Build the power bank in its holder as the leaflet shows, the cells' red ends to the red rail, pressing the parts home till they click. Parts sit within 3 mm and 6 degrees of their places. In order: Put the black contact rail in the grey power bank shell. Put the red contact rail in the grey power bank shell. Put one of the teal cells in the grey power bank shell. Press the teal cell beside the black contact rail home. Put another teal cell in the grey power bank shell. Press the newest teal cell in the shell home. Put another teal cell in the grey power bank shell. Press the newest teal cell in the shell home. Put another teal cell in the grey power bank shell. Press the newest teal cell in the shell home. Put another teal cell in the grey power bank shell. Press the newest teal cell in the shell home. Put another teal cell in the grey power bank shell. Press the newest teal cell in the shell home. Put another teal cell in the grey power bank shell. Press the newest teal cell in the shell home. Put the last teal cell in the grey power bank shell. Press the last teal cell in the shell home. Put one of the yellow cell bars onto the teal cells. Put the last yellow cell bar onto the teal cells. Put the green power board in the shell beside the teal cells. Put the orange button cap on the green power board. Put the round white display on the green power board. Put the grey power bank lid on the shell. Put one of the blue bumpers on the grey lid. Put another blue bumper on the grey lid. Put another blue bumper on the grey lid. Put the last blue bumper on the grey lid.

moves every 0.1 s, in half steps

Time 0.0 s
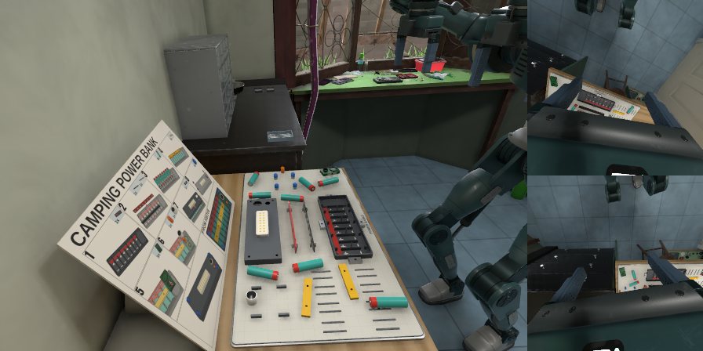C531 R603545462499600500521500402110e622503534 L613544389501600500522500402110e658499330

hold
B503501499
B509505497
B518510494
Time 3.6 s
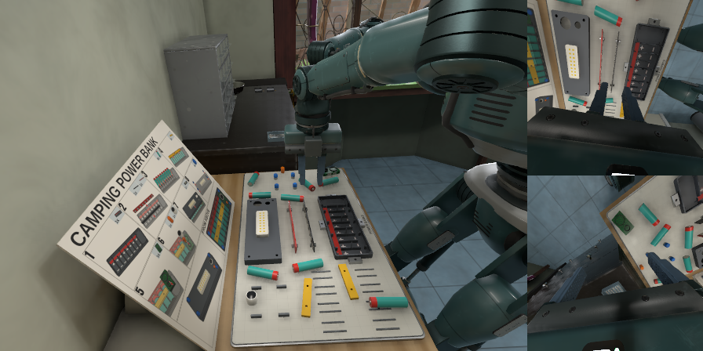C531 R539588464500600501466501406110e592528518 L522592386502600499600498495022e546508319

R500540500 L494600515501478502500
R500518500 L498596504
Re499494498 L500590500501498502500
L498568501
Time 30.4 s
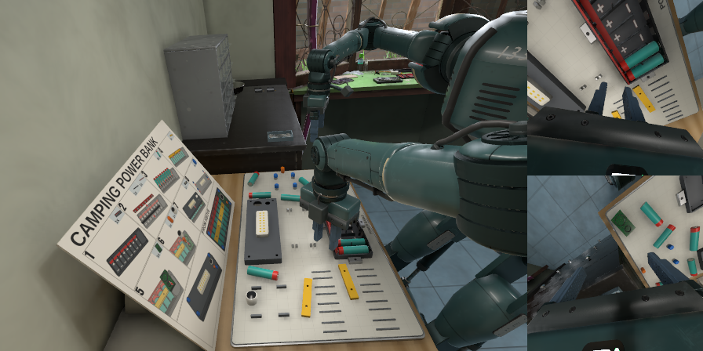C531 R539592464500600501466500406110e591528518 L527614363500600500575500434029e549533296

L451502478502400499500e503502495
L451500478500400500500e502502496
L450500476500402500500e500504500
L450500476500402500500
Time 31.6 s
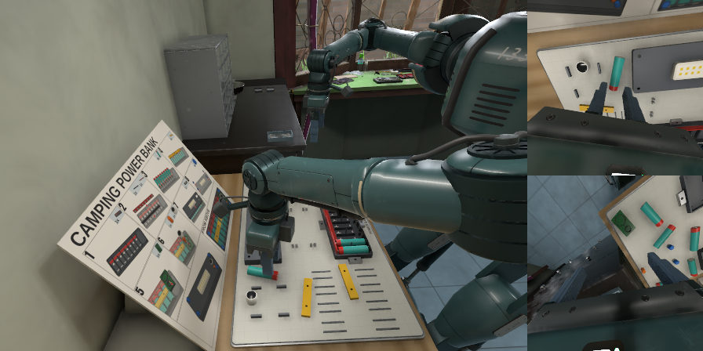C531 R539592464500600501466501406110e591528518 L498615350501600499531500595029e548537298

L496508498500494500500
hold
hold
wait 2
L501510502
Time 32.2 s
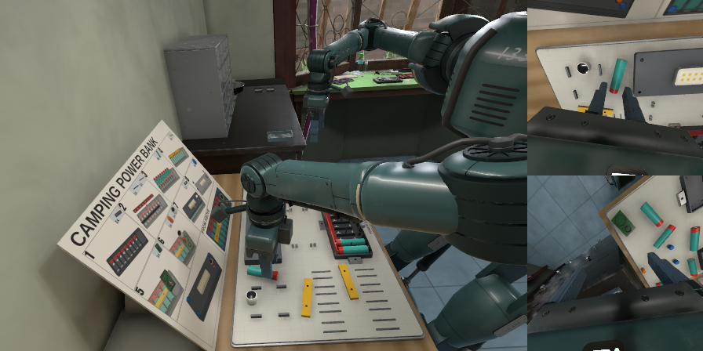C531 R539592464500600501466501406110e591528518 L498616350501600500528500596029e547537298

L501518502500502503500
L500524500
L500522500
hold
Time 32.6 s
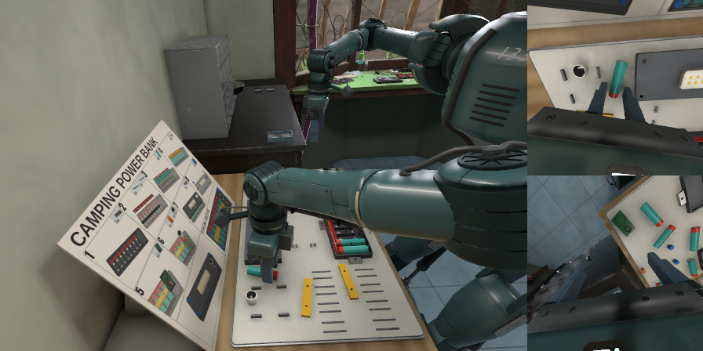C531 R539592464500600501466501406110e591528518 L498620350499600499529501596029e547539299

L500504500
L500500500500500500471
hold
hold
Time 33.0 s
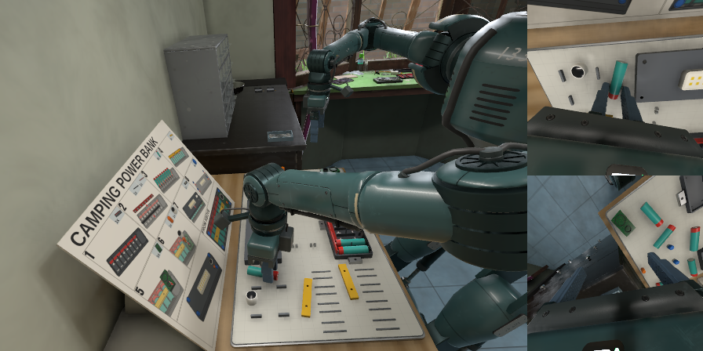C531 R539592464500600501466501406110e591528518 L498621350499600499529501596023e547540299

hold
hold
hold
L500482500
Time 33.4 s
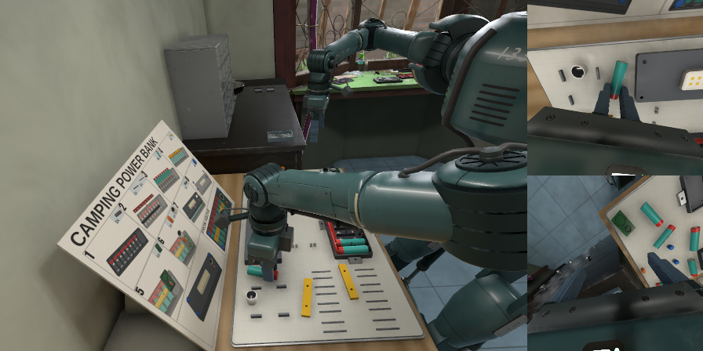C531 R539592464500600501466501406110e591528518 L498620350500600499529501596017e547540299

L503464500500504500500e502474493
L509458505502518499500
L519464513503536497500
L533480522506564498500
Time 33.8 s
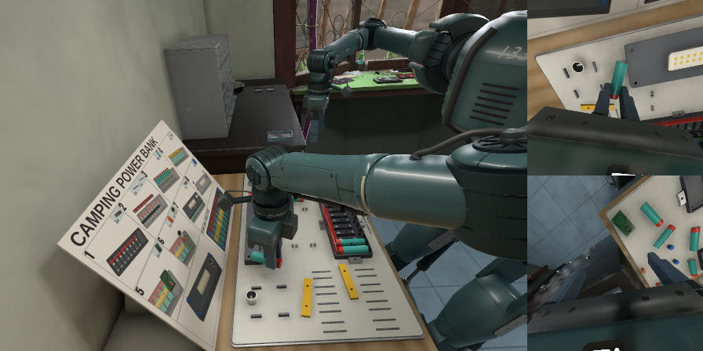C531 R539592464500600501466501406110e591528518 L501612352500600501547499588017e548535297

L545492530506588495500
L553498534506600492500
L558500536507604489500
L559502534505606491500
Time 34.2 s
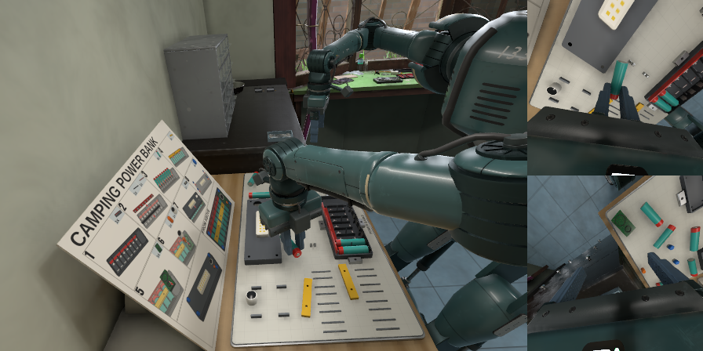C531 R539592464500600501466501406110e591528518 L511612358508600503591492541017e548536297

L558500533502606490500
L557500531500606490500e485494533
L555500530498606488500
L554498528496606488500
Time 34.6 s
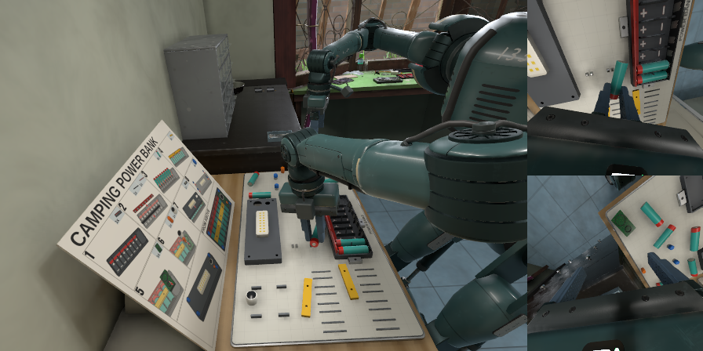C531 R539592464500600501466501406110e591529518 L523612365515599495592484464017e546536302

L554500528492606491500
L552500529491606492500
L550500529491604495500
L542500525492592496500
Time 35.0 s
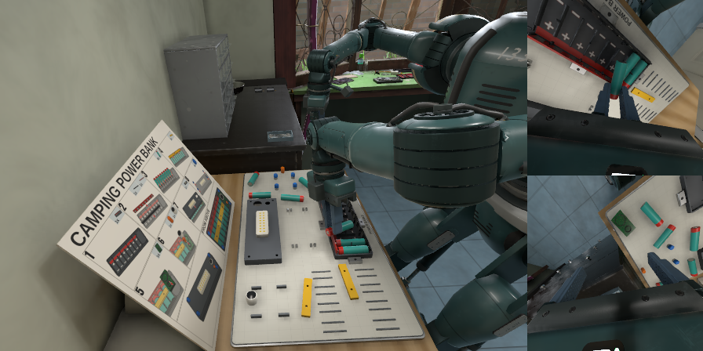C531 R539592464500600501466501406110e591529518 L535612371511597478539476411017e543535313

L535500521492576496500
L521506514495550497500
L511512507497524500500
L503510503
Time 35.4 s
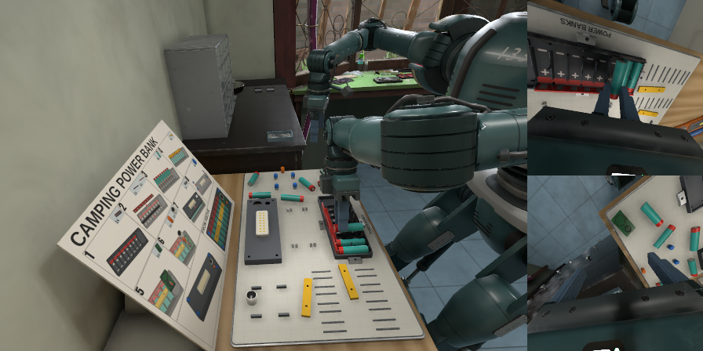C531 R539592464500600501466501406110e591529518 L540613374502596471501471404017e541535319

L501504502500502500500
L500500500
hold
L500500500
L500508500
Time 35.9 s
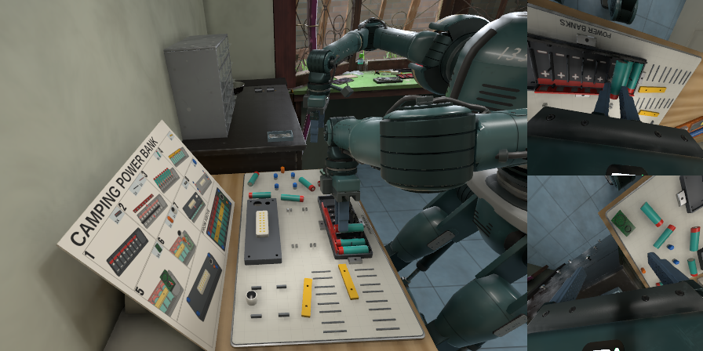C531 R539592464500600501466501406110e591529518 L540614374502596471500471404017e541535319

L499518498
L499524498501500502500
L500524500501500502510
L500516500500500500505
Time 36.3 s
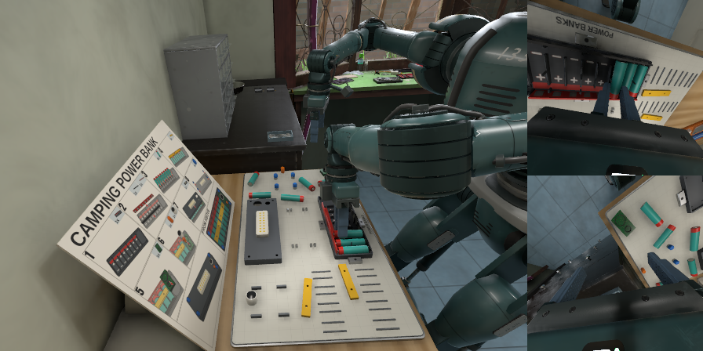C531 R539592464500600501466501406110e591529518 L540618374501596472500472404018e541537320

L500504500503500500500
L500494500516500500500
L500488500530500502492e510488440
L500488500537500501500e518496424
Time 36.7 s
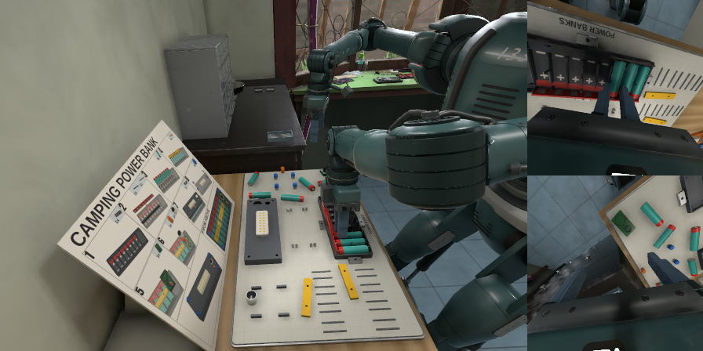C531 R539592464500600501466501406110e591529518 L540618374501599483501483401014e542537313

L500492500536500499494e520504430
L499498498523500499500e515504455
Re501500502 L500502500
L500512503
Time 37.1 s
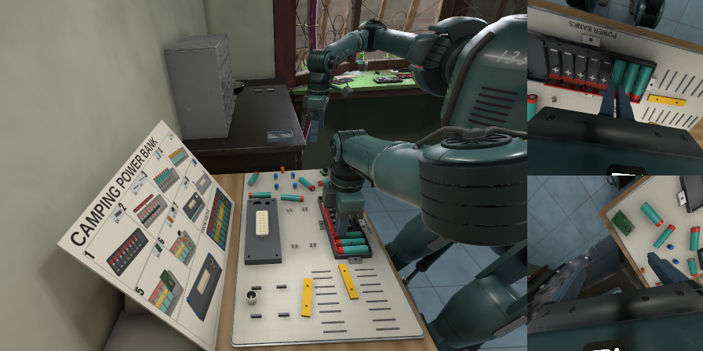C531 R539592464500600501466501406110e591529518 L540617374501600500501500400006e545537303

L500528500
L499524498
hold
hold
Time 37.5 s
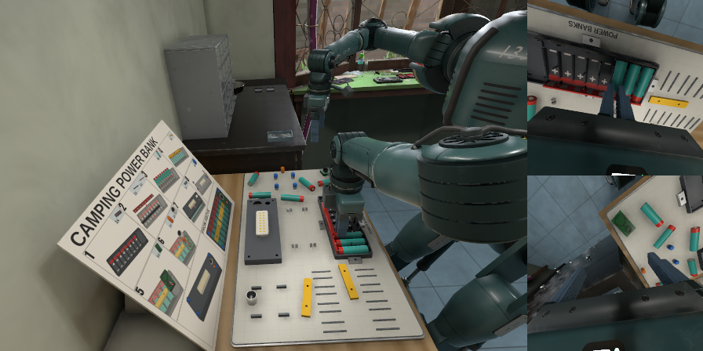C531 R539592464500600501466500406110e591528518 L540618374501600500501500400006e545537304

R499504480500488500460 L500496497
R500510456500472500460 L501470494
R501530422500452500460 L500444484500498500500
R502554392498434501460e400492447 L502432467500494500500
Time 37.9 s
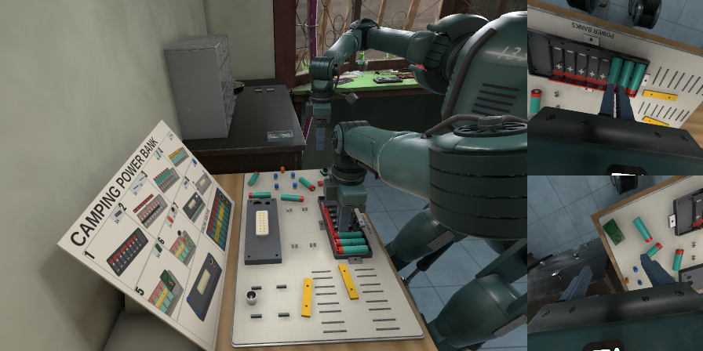C531 R539597452500600501492501400082e583528514 L540610372501600500502500400006e546534301

R504576388498432501460e392502434 L501424432500490500500
R504584404500440500460 L502418398500486500500
R505568437498462501460 L504432378500482500500
R503546469498482501500 L505456370499480498500
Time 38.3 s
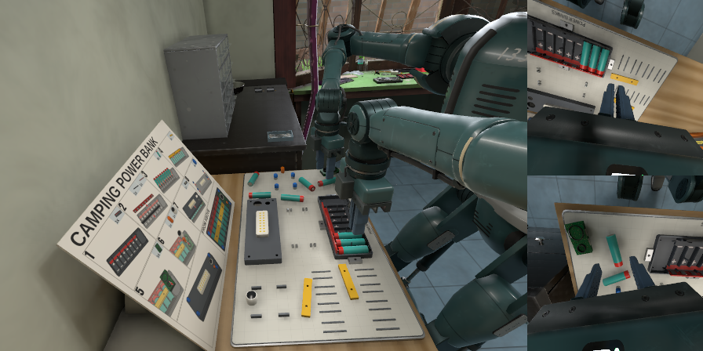C531 R540612434499600501529501404046e563530501 L540595350501600501513500401006e558526282

R500522490498494501500 L503478368499480498500
L504494365499480498500
L503500368497480500500
L502502379497482500500
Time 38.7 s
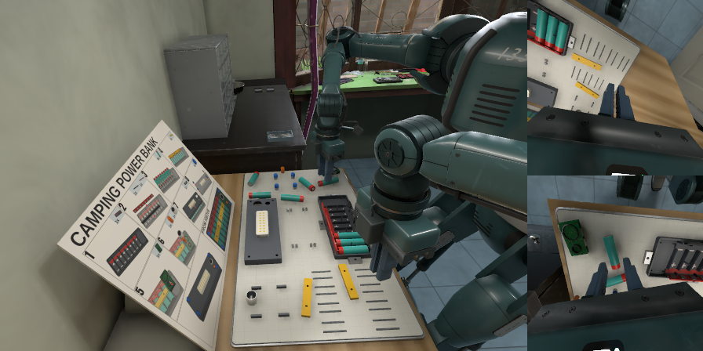C531 R540614434499600500531501405029e562532500 L541593325501600501526500403006e581528262

L502502408499486498500e571506467
L502502442499492498500
L498498473
hold
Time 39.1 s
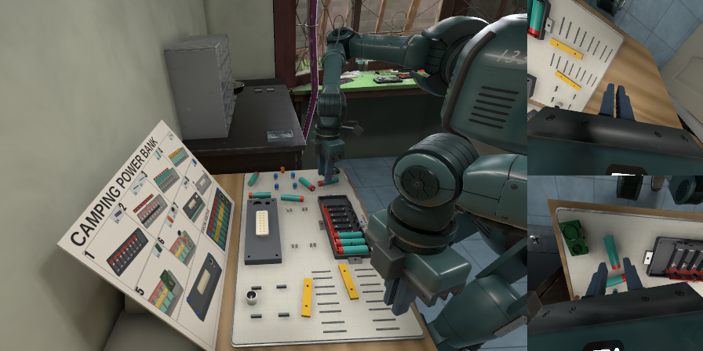C531 R540614434499600500531501405029e562532500 L541593311502600500533500405006e592529257

L500500500
hold
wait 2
R498512501500498497500
R497522503
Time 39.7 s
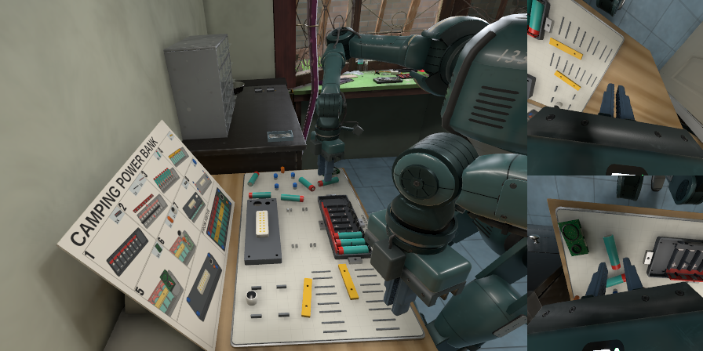C531 R539615434499600500531501405029e562533500 L541593311502600500533499405006e592529257

R498524501
R500520500
R500512500
hold
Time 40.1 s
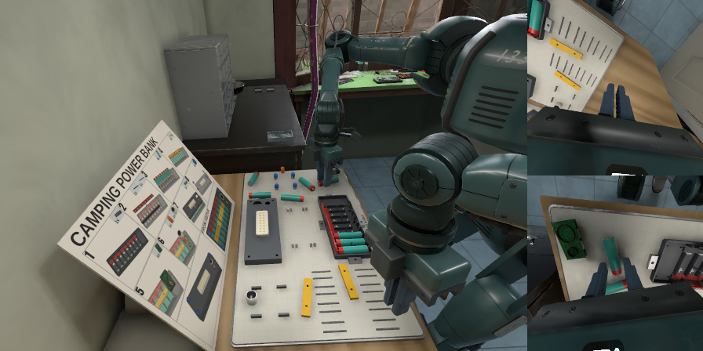C531 R539619434500600501531501405029e561535499 L541593312502600500533499405006e592529257

hold
R500500500500500500471
hold
hold
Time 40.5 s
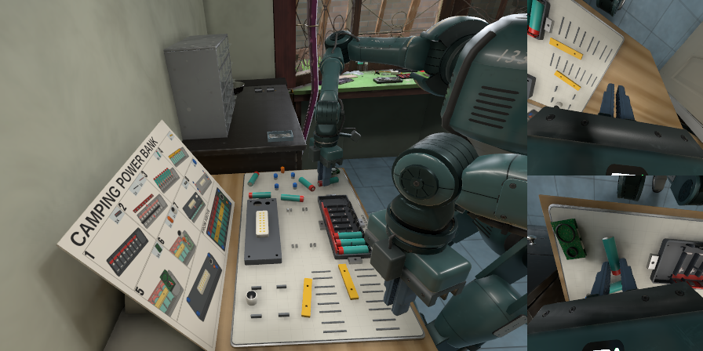C531 R539619434500600501531501405017e561535499 L541593312502600500533499405006e592529257

hold
hold
hold
R500482500
R500464497e503474503
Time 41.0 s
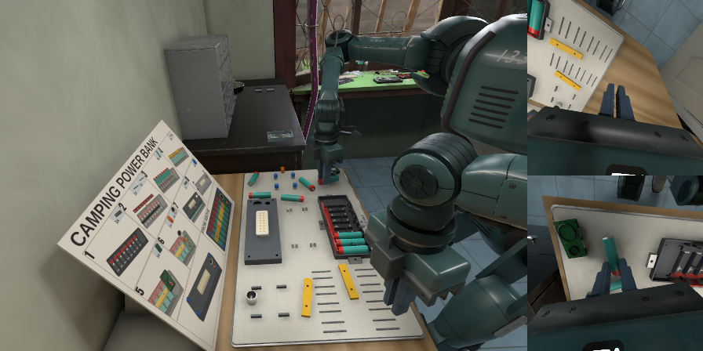C531 R539616434500600500531500405017e561534500 L541593312502600500533499405006e592529257

R499460483499502498500e496474495 Le500502497
R499468464496506498500
R500482433492512496500
R497490402486516496500
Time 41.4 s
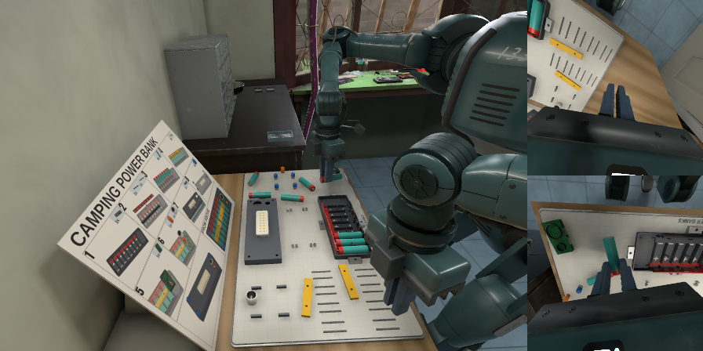C531 R539611423501600496525496403017e558531496 L541593312502600500533499405006e592530257

R498498383482520497500
R497500376480522498500e450518427
R499500372479522496500e452516423
R497498373479520496500
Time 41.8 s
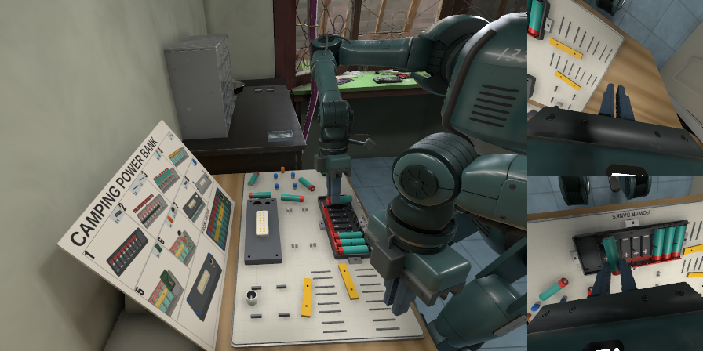C531 R539611397502598482510482402017e547534480 L541593312502600500533499405006e592530257

R497498392483518498500
R497500414486516499500
R499506449490510500500
R498512478
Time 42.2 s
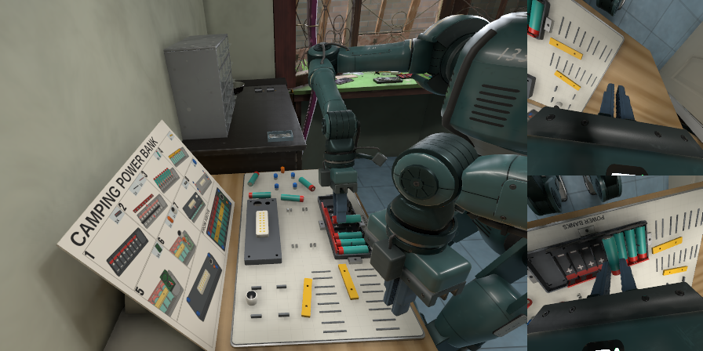C531 R538611381500596473501473404017e542539468 L541593312502600500533499405006e592530257

R498510494
R499504498
hold
hold
R500510503
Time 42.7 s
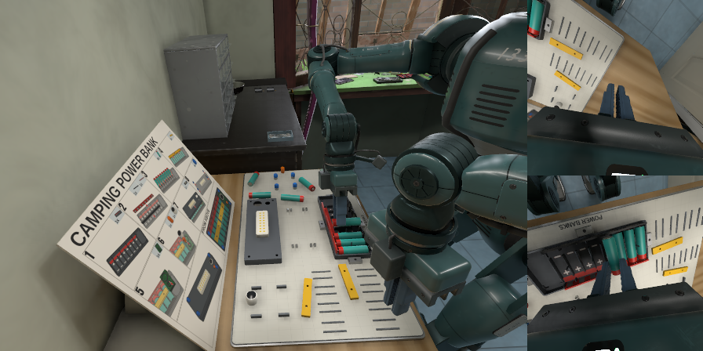C531 R538612380500596473501473404017e542540467 L541593312502600500533499405006e592530257

R500518503
R500524500
R502524499500500500510
R500514500500500500505
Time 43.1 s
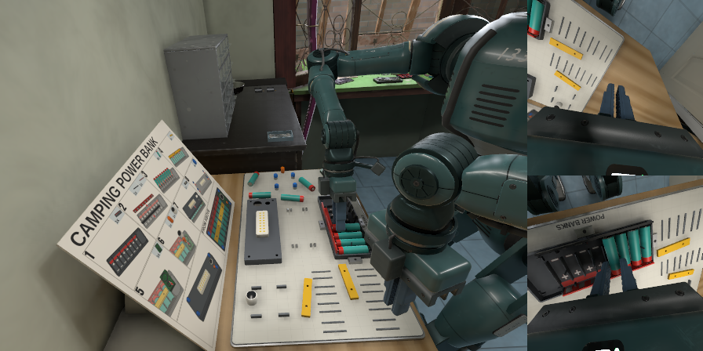C531 R538617381500596473501473404023e542542467 L541593312502600500533499405006e592530257

R498504501503500500500
R500494500516500500500
R500488500530500502492
R500488500535500502500
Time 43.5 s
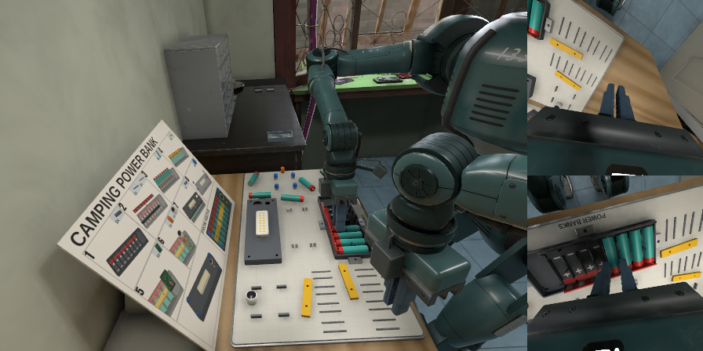C531 R538616381500599484501484401014e540540461 L541593312502600500533499405006e592530257

R500494500535500502494
R500496500523500499500 L500500500
R500500500
R501514502
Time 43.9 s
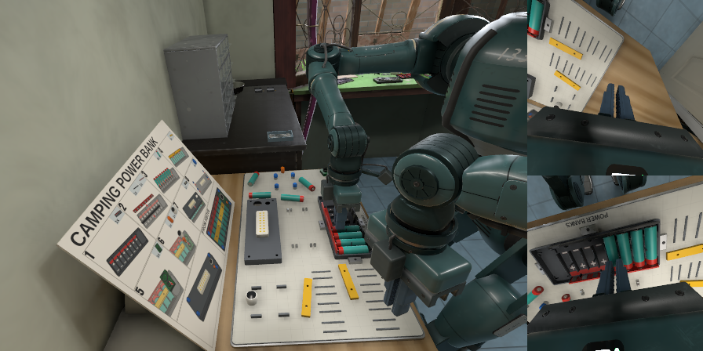C531 R538615381500600501501501400006e539537452 L541593311502600500533499405006e592530257

R501528502
R500524500
hold
hold
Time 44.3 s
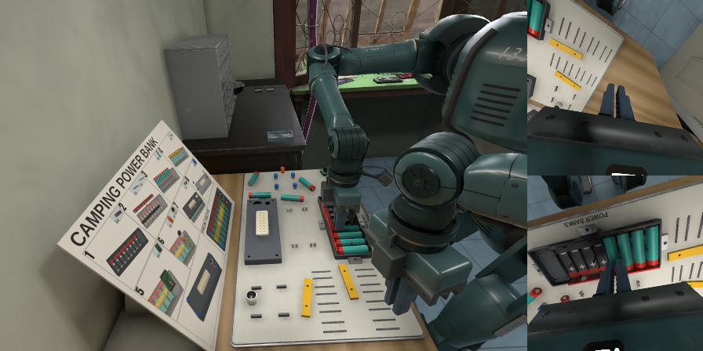C531 R538616381499600500500500400006e539538452 L542593312502600500533499405006e592530257

hold
R501498502
R500476503
R491472508
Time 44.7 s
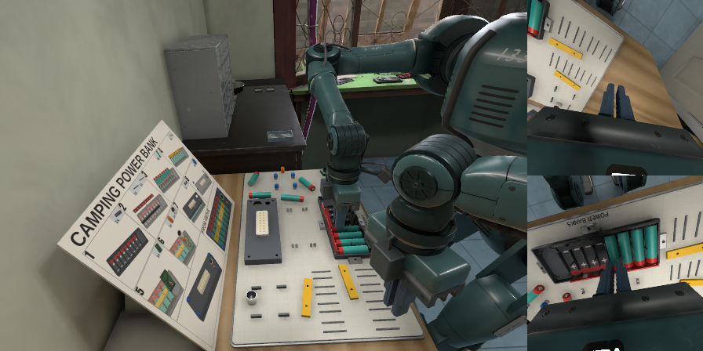C531 R537613381499600500501500400006e539537452 L541593311502600500533499405006e592530257

R480482516501500502523
R457496535
R429500555500502500500
R412502572
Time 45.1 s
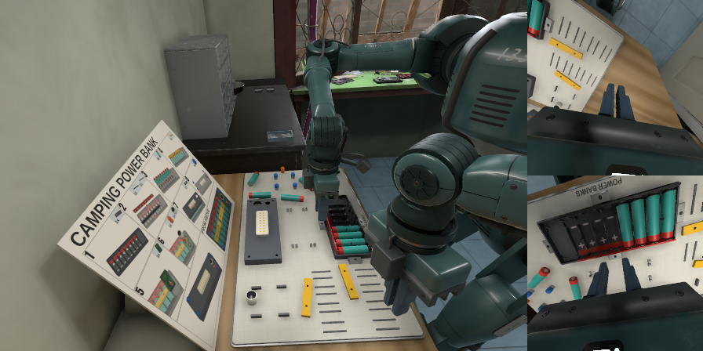C531 R526612390499600501500501400029e540535459 L541593311502600500533499405006e592530257

R406502577e511496551
R402502580500502500500e511496542
R400500579
R401502581501502502500
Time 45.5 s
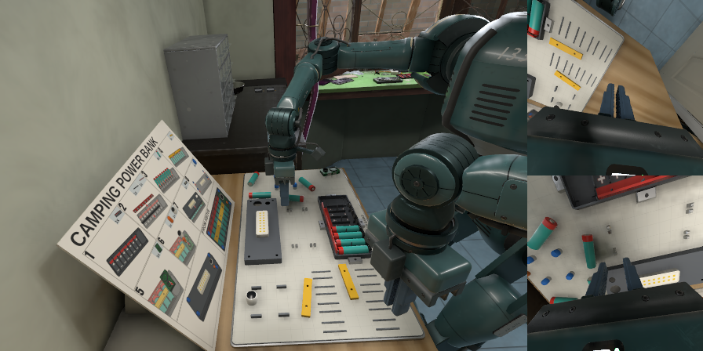C531 R505612407500600501499501400029e542535468 L541593311502600500533499405006e592530257

R404502578
R416502568500502500500
R433502554
R460506533
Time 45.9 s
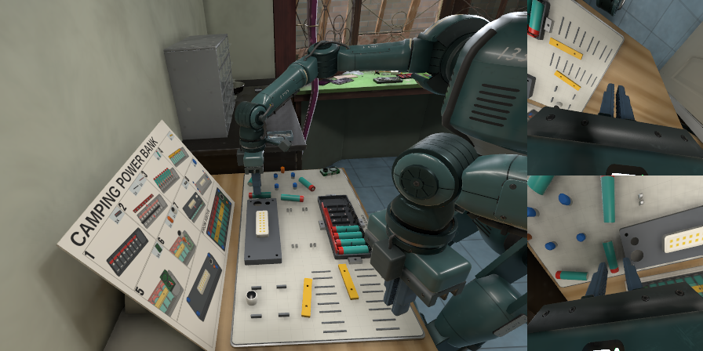C531 R489612421500600500497500400029e542538469 L541593311502600500533499405006e592530257

R481510515
R494508502
hold
hold
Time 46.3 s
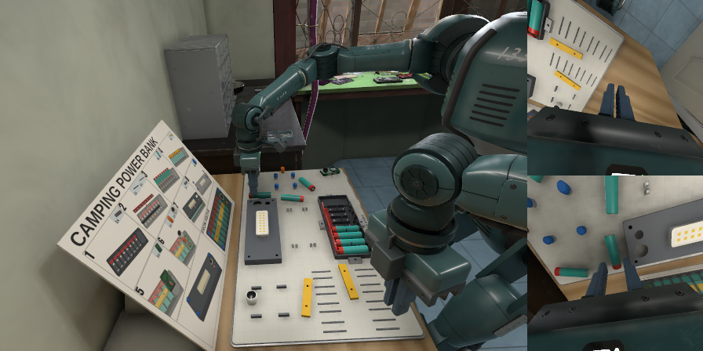C531 R487614422500600501498501400029e542539469 L541593311502600500533499405006e592530257

hold
hold
R500508500501502502500
R498518501
R499522498498502501500
